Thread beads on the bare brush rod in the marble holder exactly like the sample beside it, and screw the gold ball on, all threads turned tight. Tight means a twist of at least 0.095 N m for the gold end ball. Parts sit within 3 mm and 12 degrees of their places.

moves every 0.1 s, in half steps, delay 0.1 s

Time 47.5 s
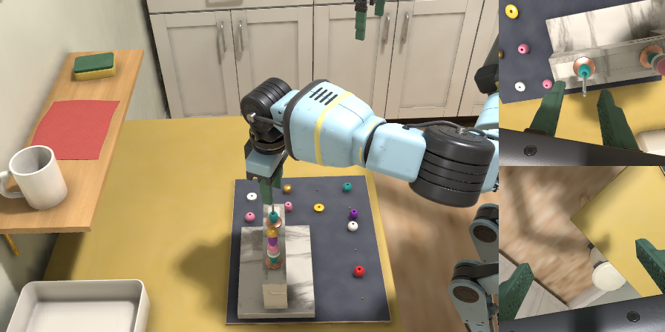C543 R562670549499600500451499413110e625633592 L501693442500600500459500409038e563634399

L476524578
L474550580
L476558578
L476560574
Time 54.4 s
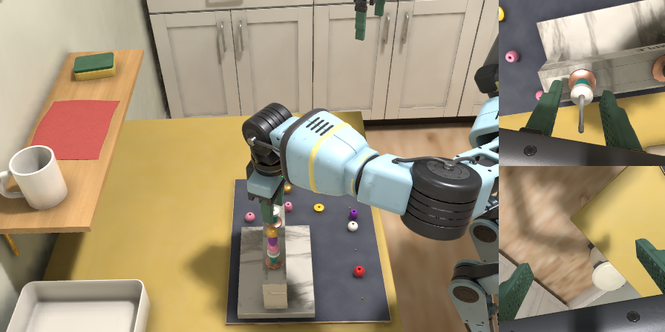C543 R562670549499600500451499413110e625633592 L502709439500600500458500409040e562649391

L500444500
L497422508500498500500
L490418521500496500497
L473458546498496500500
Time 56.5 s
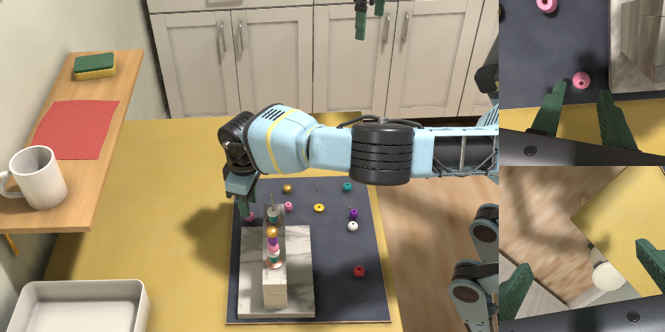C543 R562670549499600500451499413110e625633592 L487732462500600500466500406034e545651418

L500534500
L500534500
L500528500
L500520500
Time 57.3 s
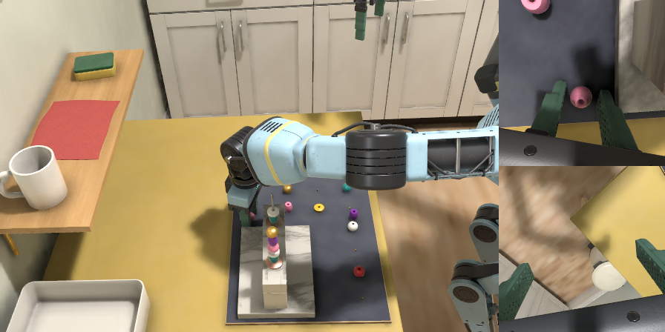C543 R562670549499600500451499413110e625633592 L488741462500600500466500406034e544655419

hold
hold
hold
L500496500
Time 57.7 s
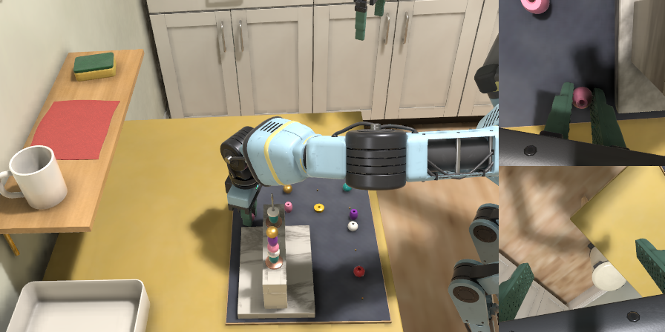C543 R562670549499600500451499413110e625633592 L488741462500600500466500406019e544655419

L500474500
L502446500
L502422500
L502406500
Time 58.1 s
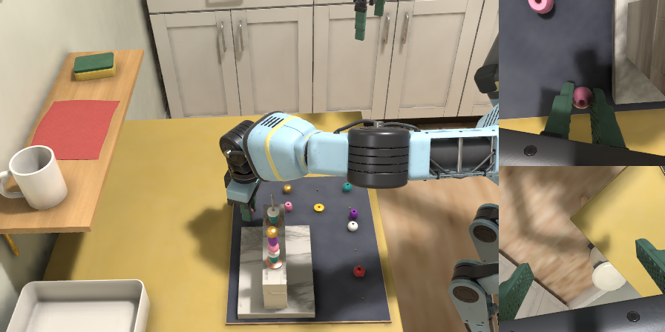C543 R562670549499600500451499413110e625633592 L488733462500600500466500406019e546650417

L500400500
L500398498
L505400490
L512404481
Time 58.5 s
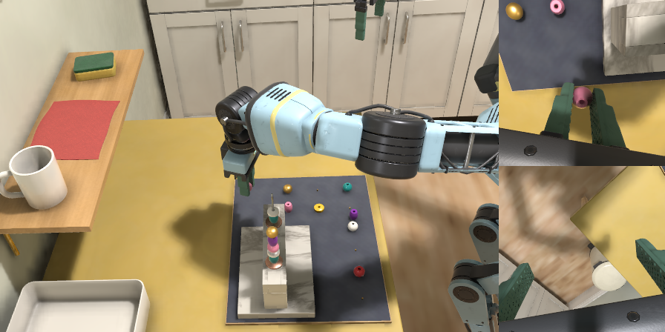C543 R562670549499600500451499413110e625633592 L488710462500600500466500406019e550642416

L522414460
L532428441
L540450428
L544468422
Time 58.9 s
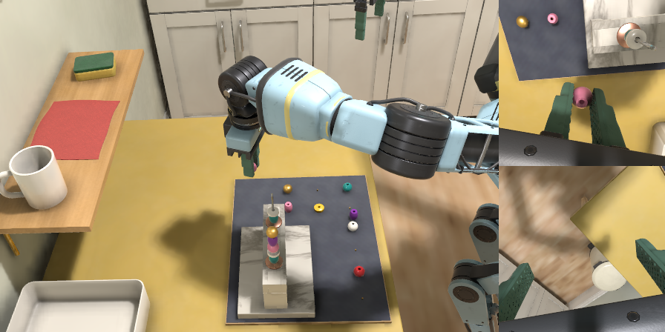C543 R562670549499600500451499413110e625633592 L494693452500600501466500406019e557638404

L537480431
L529486449
L515494473
L505500492
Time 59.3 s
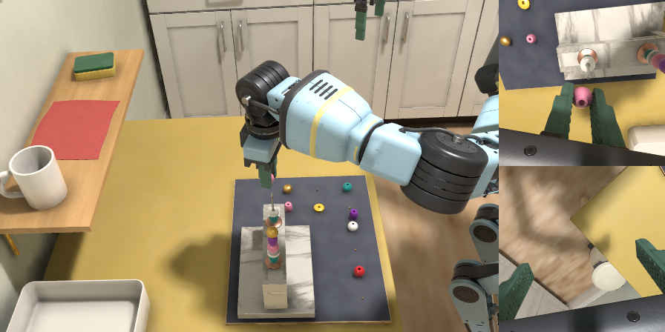C543 R562670549499600500451499413110e625633592 L501688439500600501466501406019e563641393

hold
hold
L500514500
L500530500
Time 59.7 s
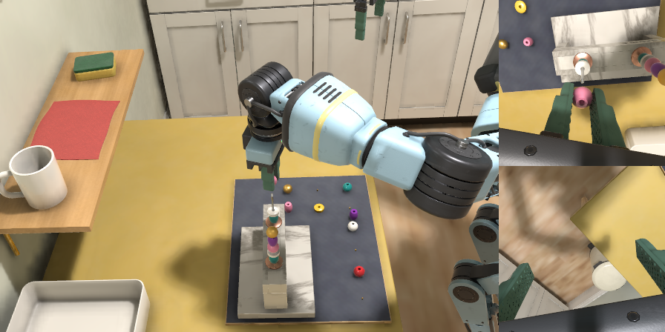C543 R562670549499600500451499413110e625633592 L501689439500600500466500406019e563641393

L500532500
L500524500
L500520500
L500524500
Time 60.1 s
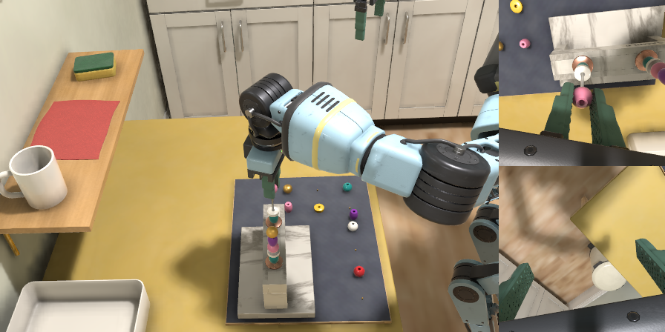C543 R562670549499600500451499413110e625633592 L501695439500600500466500406019e563643392

L500538500
L500548500
L498542500
L498530500
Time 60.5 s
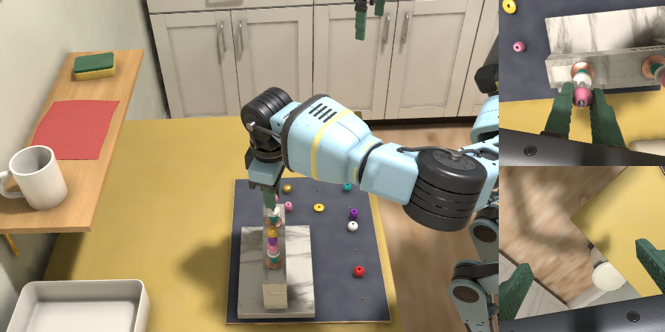C543 R562670549499600500451499413110e625633592 L501704439500600500466500406019e562646391

L500514500
hold
L500500500
hold
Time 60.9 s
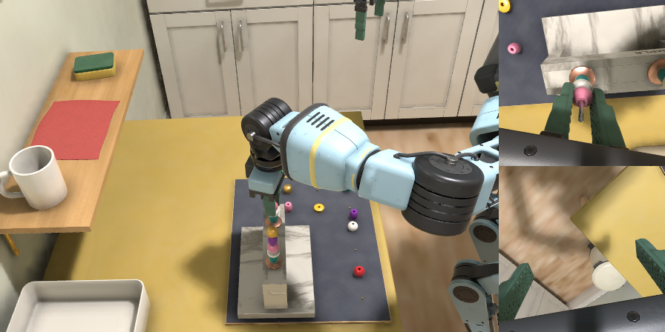C543 R562670549499600500451499413110e625633592 L501706439500600500466500406019e562647391

L500500500500500500520
hold
hold
hold
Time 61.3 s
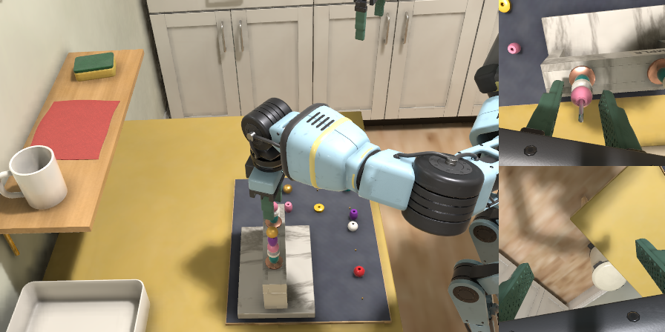C543 R562670549499600500451499413110e625633592 L501706439500600500466500406039e562647391

L500496500500502500500
L500472500500508500500
L504444502500516500500
L513426507498526500500e508482503
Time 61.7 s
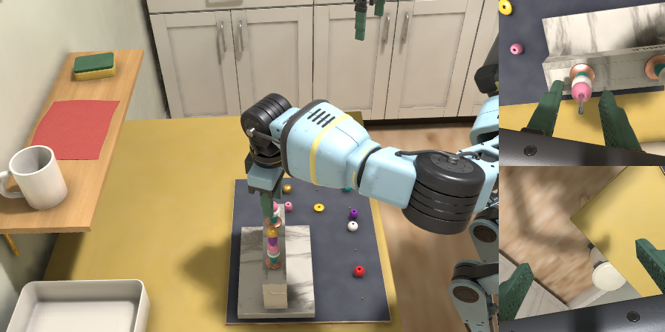C543 R562670549499600500451499413110e625633592 L502700439500600501460501408039e562645391

L527428511498532500500
L537458516500532500500
L544494521500532500500
L556526526500532500500
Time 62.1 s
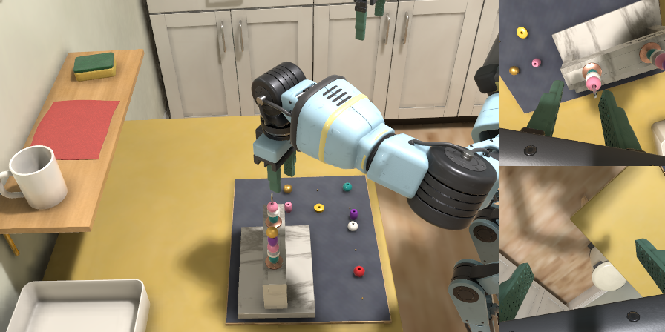C543 R562670549499600500451499413110e625633592 L509691442500600500439500421039e565644390

L567548533500532500500
L573560536500532500500
L575564536500532500500
L577564538500530498500
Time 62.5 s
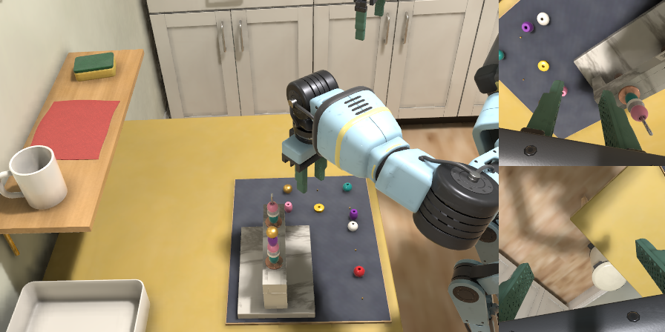C543 R562670549499600500451499413110e625633592 L525703450499600500421499438039e566649385

L575564536500530498500
L565560531500534500500
L555556528500534500497
L546558523500528498500
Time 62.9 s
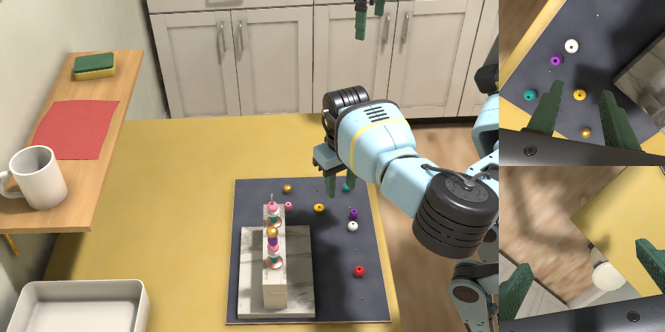C543 R562670549499600500451499413110e625633592 L539716457499600500408499460036e565652385

L538564520500520498500
L527564513500516500500e485512511
L517556508500514500500
L508534505
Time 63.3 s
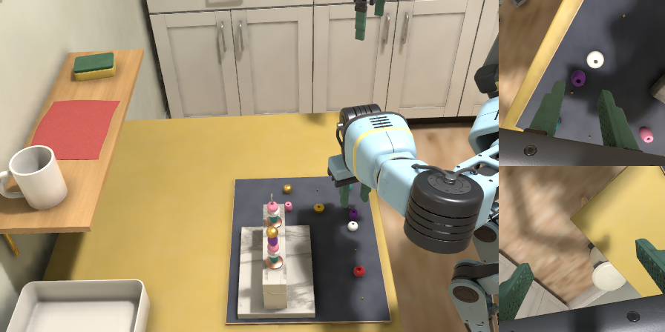C543 R562670549499600500451499413110e624633592 L546730460500600500404500473036e562653388

hold
hold
hold
L500520500
L498540502
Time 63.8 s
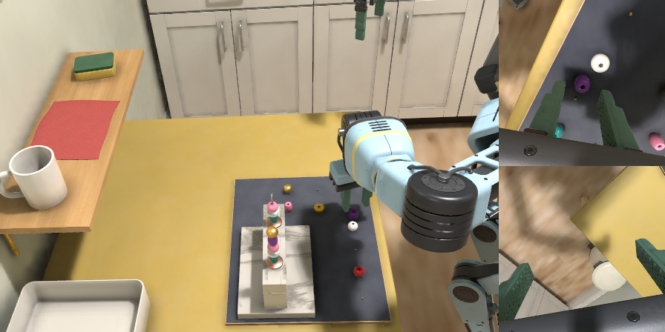C543 R562670549499600500451499413110e625633592 L546731461500600500404500473036e561654389

L498542502
L500530502
L500516500
hold
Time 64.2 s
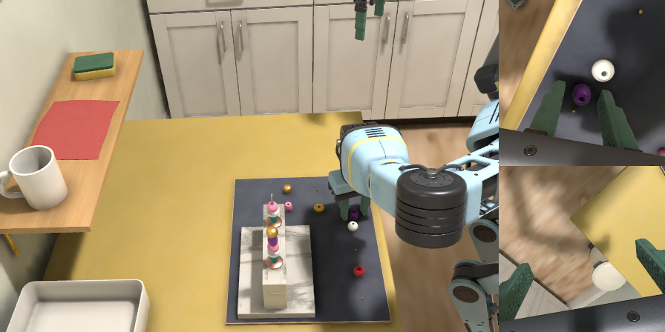C543 R562670549499600500451499413110e625633592 L546739461500600500404500473036e559654391

L500500500
L500500500500502500464
hold
hold
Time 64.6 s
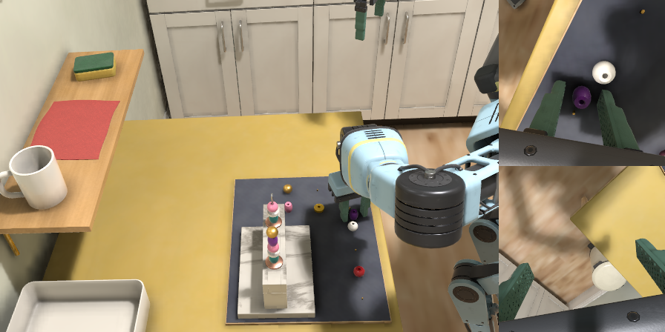C543 R562670549499600500451499413110e625633592 L546739461500600500403500474023e559654391

hold
L500496500
L498474500
L492448495
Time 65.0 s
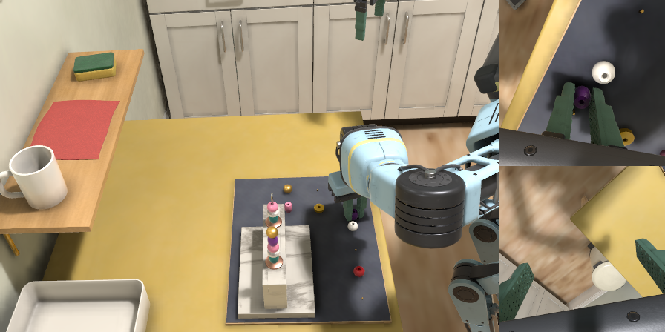C543 R562670549499600500451499413110e625633592 L546739461500600500403500474017e559654391

L481430490
L468420483
L452420477
L445426472500500500500e514502485
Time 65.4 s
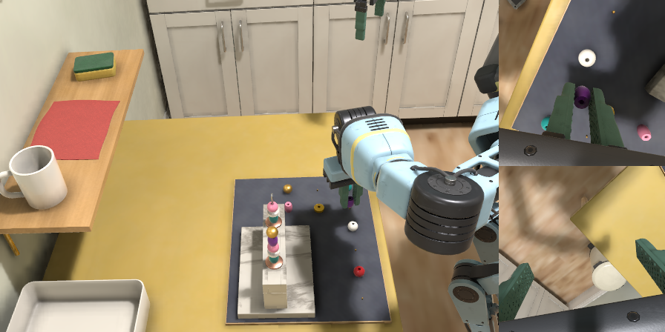C543 R562670549499600500451499413110e625633592 L540723458500600500403500474017e564653386

L439432470
L437436467
L435436469
L435436469
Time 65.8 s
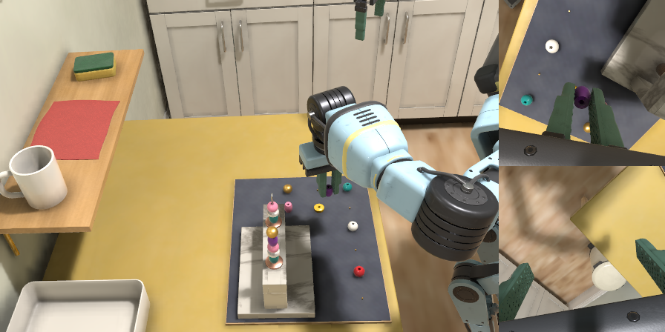C543 R562670549499600500451499413110e625633592 L527708451501600500403501474017e566651385

L435436469
L435438469
L435440469500500502500
L437446469
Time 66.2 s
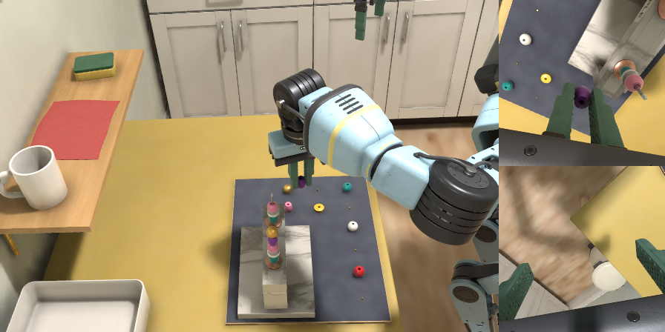C543 R562670549499600500451499413110e625633592 L512694444501600500404501474017e564645389

L446468474
L460492482
L479502490
hold
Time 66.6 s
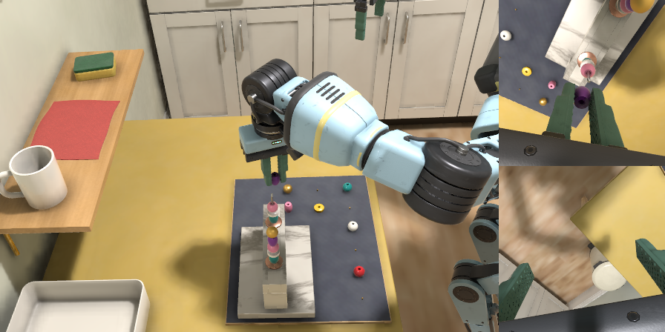C543 R562670549499600500451499413110e625633592 L502688439500600500404500474017e562642393

hold
L500500500
L500504500
L498514498
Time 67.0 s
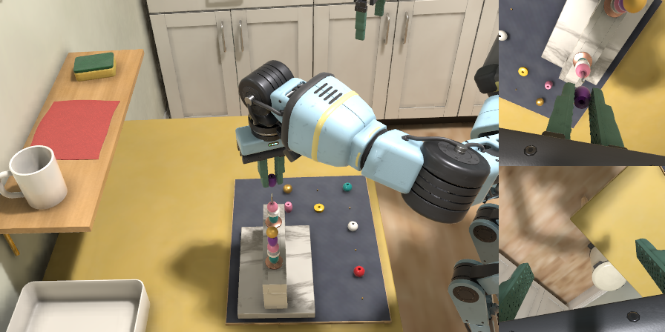C543 R562670549499600500451499413110e625633592 L501688439500600500404500474017e563642393

L498524498
L500526498
L500522500
L500516500
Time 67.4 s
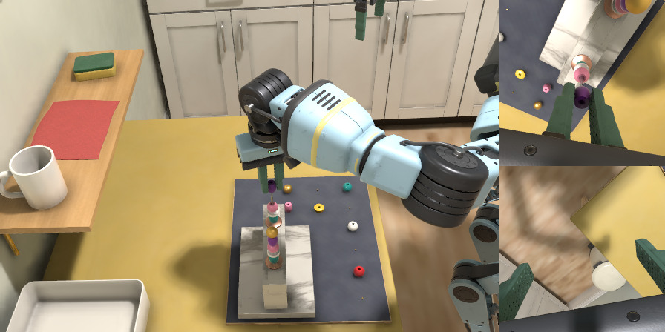C543 R562670549499600500451499413110e625633592 L501693438500600500404500474017e562644392

L500514500
L500522500
L500528500
L498526500
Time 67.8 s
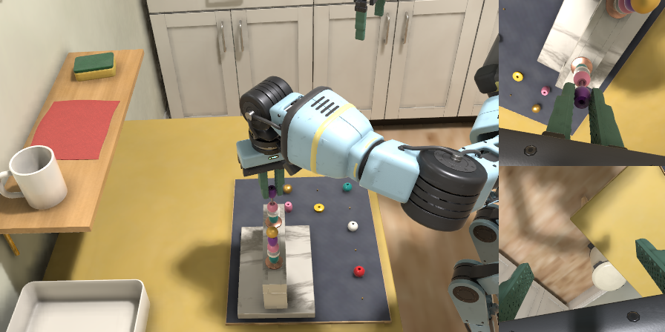C543 R562670549499600500451499413110e625633592 L501697438500600500404500474017e562646391

L500520500
L500512500
L500504500
hold
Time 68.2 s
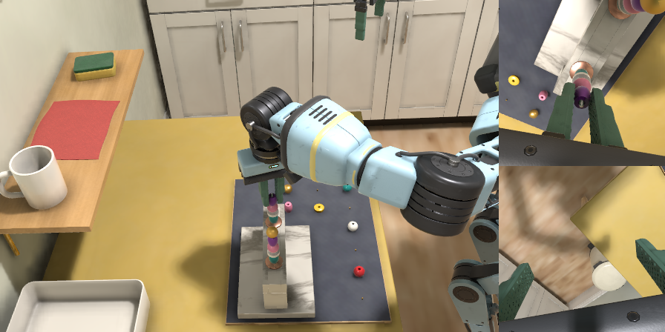C543 R562670549499600500451499413110e625633592 L501701438500600500403500474017e562647391

hold
L500500500500500500519
hold
hold
hold
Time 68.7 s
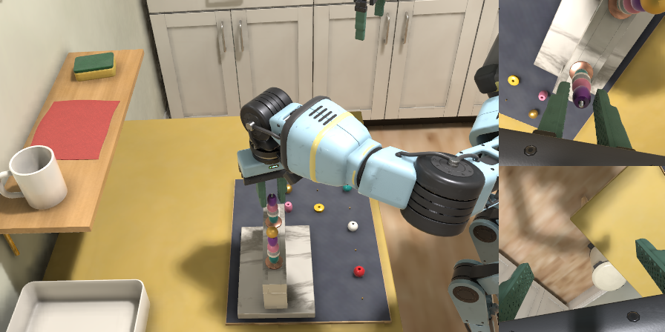C543 R562670549499600500451499413110e625633592 L501701438500600500403500474036e562647391

L500486502500494500500
L502460504500482500500
L505446515500474500500
L507452527500470500500
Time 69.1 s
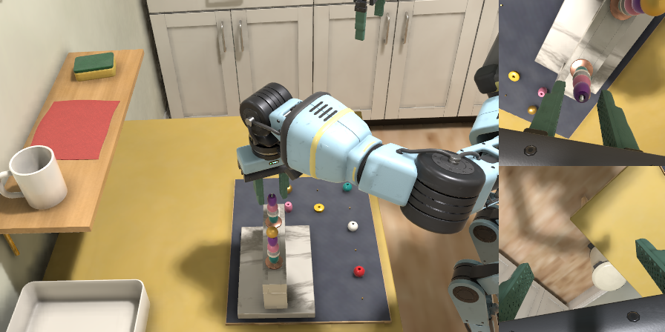C543 R562670549499600500451499413110e625633592 L501695439500600500406500465036e562644393

L508472535500470500500
L506494535500468498500
L508512537502468498500
L509528545502466500500
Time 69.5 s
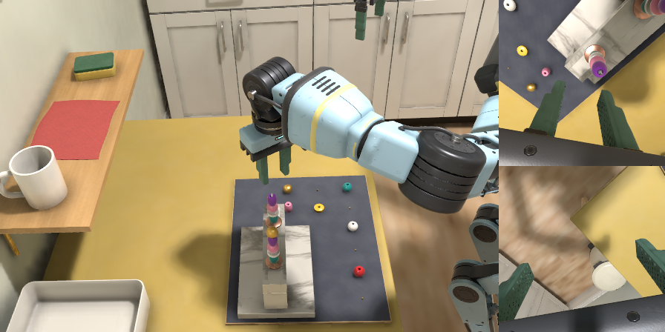C543 R562670549499600500451499413110e625633592 L503691446500600500417500444036e561639397

L512542556500466500503
L513552566500466500500e479500532
L515558572500464500500
L515560572500464500500
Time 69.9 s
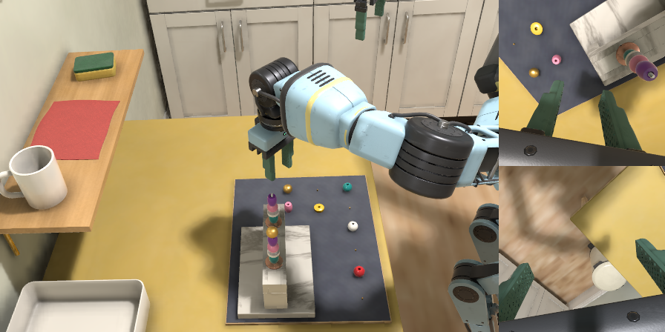C543 R562670549499600500451499413110e625633592 L506701459500600500435500424039e557638405

L515558568502466498500
L514554562502466498500
L511546551502466500500
L508540539502466500500
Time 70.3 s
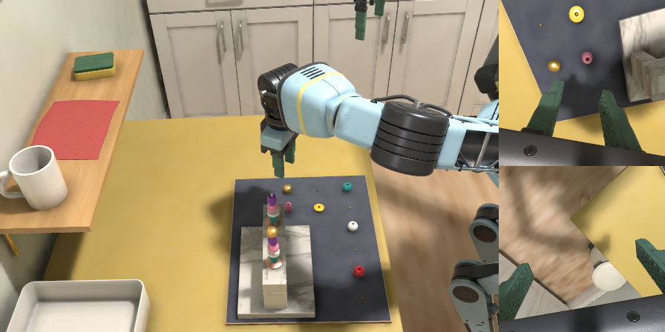C543 R562670549499600500451499413110e625633592 L509713474500600500458500409039e552638415

L507544533500470500500
L506554535500478500500
L507560531502482500500e478532522
L504560521502482500500e479538512
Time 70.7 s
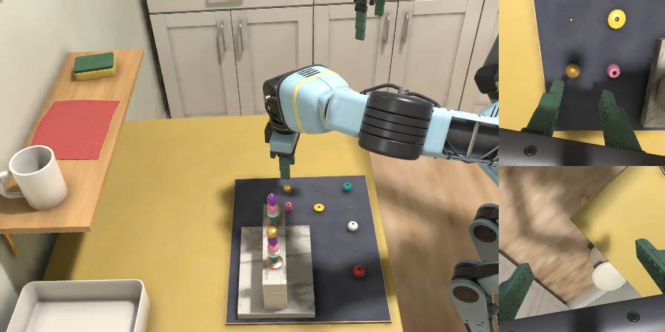C543 R562670549499600500451499413110e625633592 L510724482500600500477500403039e548641422

L501544508500486500500
L502518504
hold
L500500500
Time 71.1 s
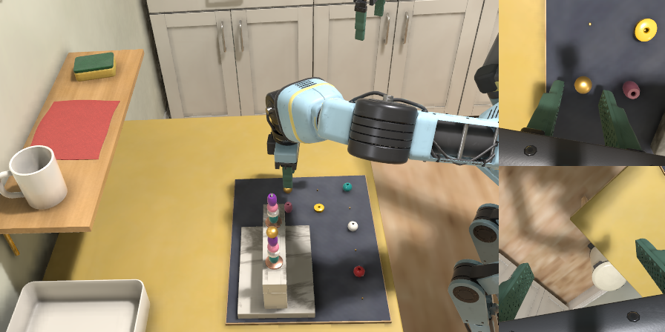C543 R562670549499600500451499413110e625633592 L511731484500600500485500401039e546644424

hold
hold
L496514498
L492528495
L494534497
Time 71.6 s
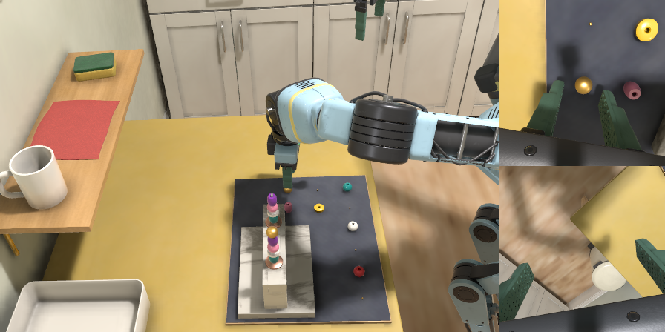C543 R562670549499600500451499413110e625633592 L510734483500600500485500401039e546646424

L496532500
L498528500
L500520500
L500510500
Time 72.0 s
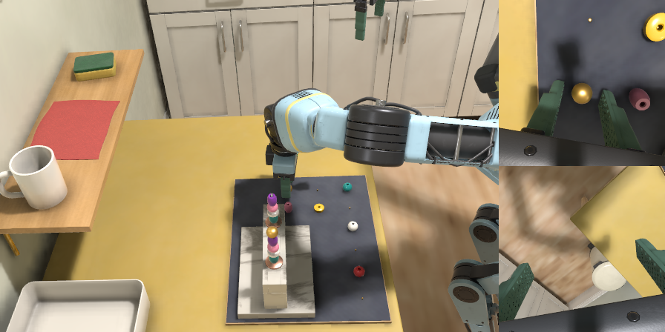C543 R562670549499600500451499413110e625633592 L510740483500600500485500401039e544648425

L500502500
hold
L500500500500500500461
hold
hold
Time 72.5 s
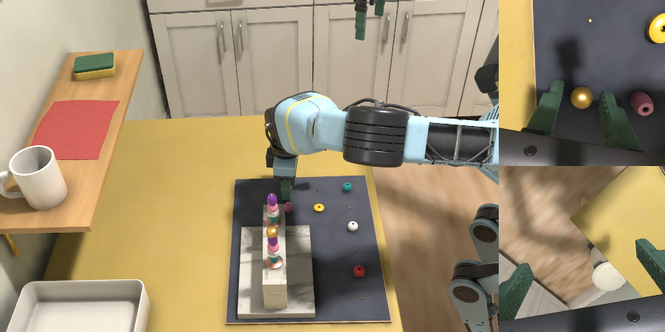C543 R562670549499600500451499413110e625633592 L510741483500600500485500401032e544648426

hold
hold
hold
L500484500500494500500
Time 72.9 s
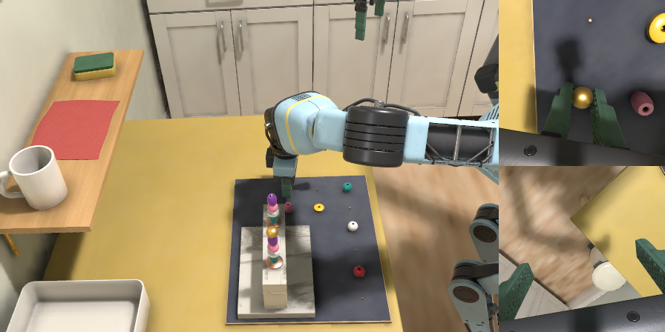C543 R562670549499600500451499413110e625633592 L510741483500600500485500401020e544648426

L500458498500484500500
L499434492500476500500
L498416482500470500500
L496416476500468500500
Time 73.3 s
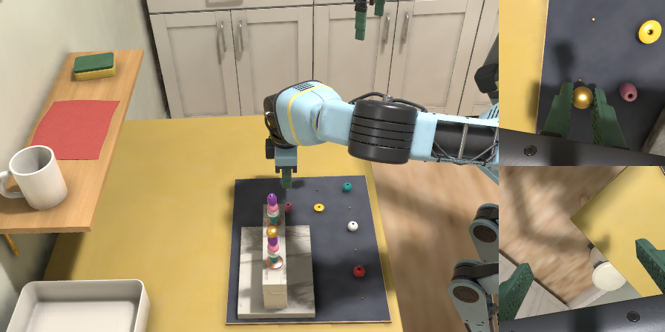C543 R562670549499600500451499413110e625633592 L509727481500600500502500400020e548642422

L495432471500472498500
L493446467500472498500
L494452465500470500500
L492452457500466500500
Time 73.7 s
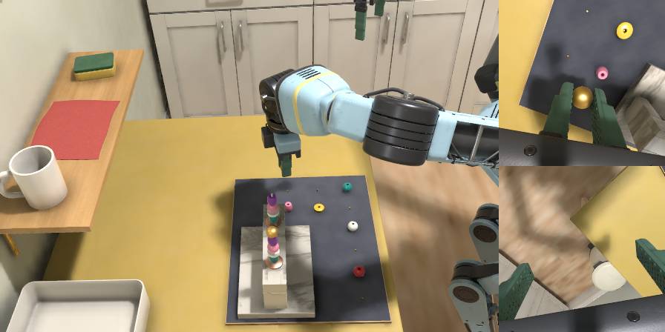C543 R562670549499600500451499413110e625633592 L508714474500600500525500403020e552637415

L489448447500464500500
L486444438500466500500
L487444434498466500500
L487444432498464498500
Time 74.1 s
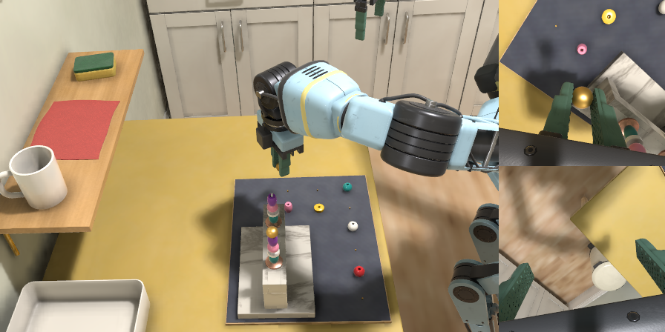C543 R562670549499600500451499413110e625633592 L506702461500600500550500413020e558635406

L487444432500464500500
L488450438500466500500
L491460447498466500500
L492468459498468500500
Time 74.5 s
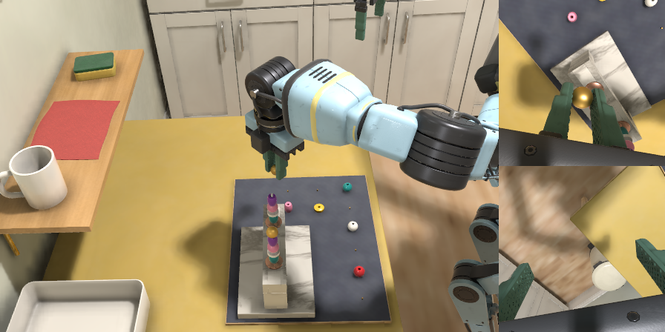C543 R562670549499600500451499413110e625633592 L503691448500600500571500430020e563634399

L491476467500472500500
L493486467500476500500
L494498465500480500500
L495504471500486500500
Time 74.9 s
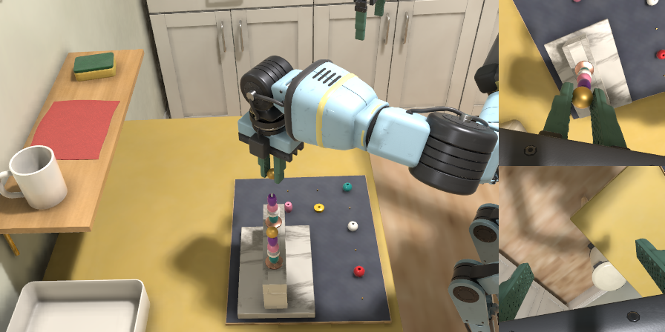C543 R562670549499600500451499413110e625633592 L502688440500600500583500445020e565634396

L497504486
hold
hold
hold
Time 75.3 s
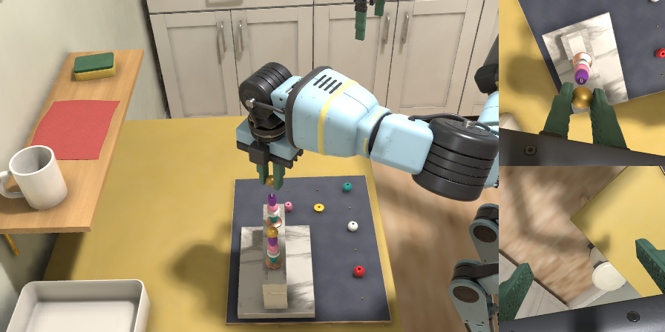C543 R562670549499600500451499413110e625633592 L501689438500600500585500447020e565634395

L498516502
L498530502
L500528500
L500520500
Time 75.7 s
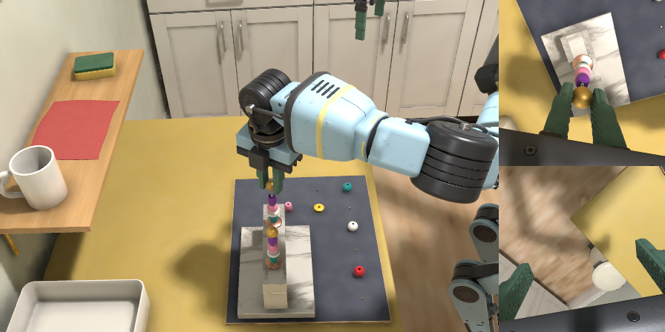C543 R562670549499600500451499413110e625633592 L501693438500600500585500447020e565636395

L500516500
L500514500500508500500
L500508500500546500500
L500502500500586500500
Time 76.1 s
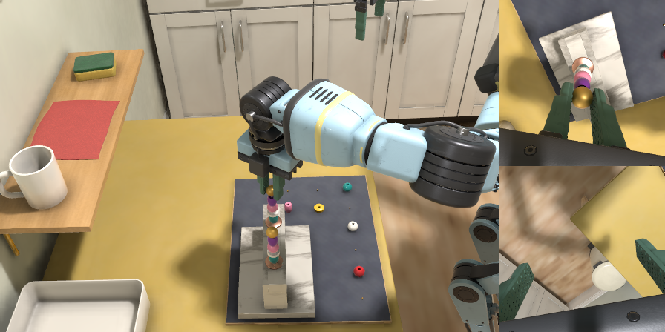C543 R562670549499600500451499413110e625633592 L501696438500600500576500434020e564638394

L500500500500604502500
L500500500498608502500
L500500500498610502500
L500500500498610502500
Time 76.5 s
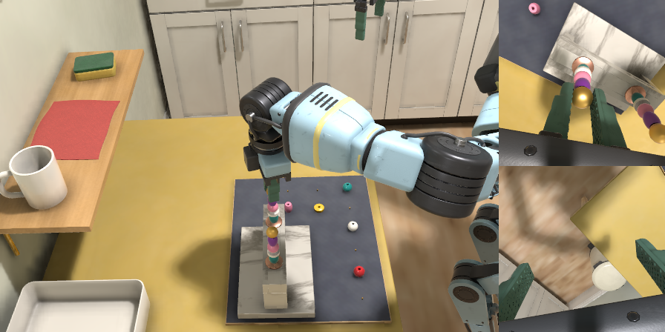C543 R562670549499600500451499413110e625633592 L501696439500600500504500400020e563641393

L500500498498608502500
L500500498498608502500
L500500498498608502500
L500500500496610502500
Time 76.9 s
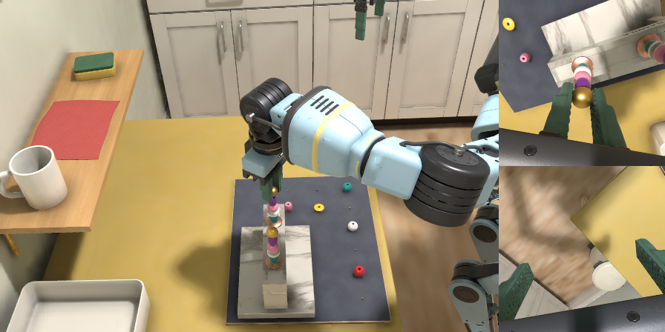C543 R562670549499600500451499413110e625633592 L501696439500600501429501430020e563644392

L498500500498610502500
L498500500498608502500
L498500498498608502500
L500500500500608502500
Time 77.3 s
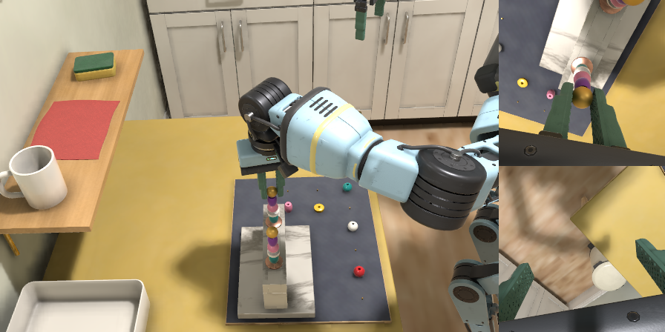C543 R562670549499600500451499413110e625633592 L501696438501600500400501506020e562645392

L500500500500608502500
L500500500500610504500
L500500500500610502500
L498500500500608502500
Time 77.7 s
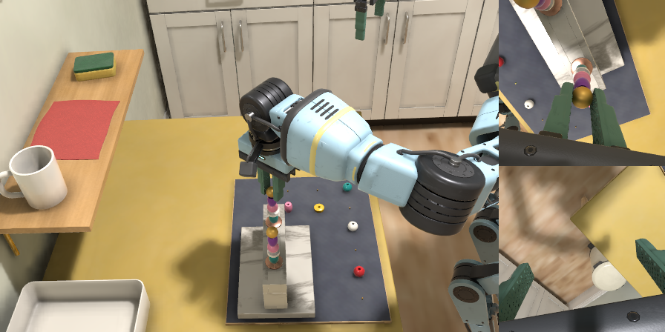C543 R562670549499600500451499413110e625633592 L501696438500600500437500578020e561647391

L498500500500608502500
L500500502500610502500
L500500502500610502500e496514498
L500500500500602502500
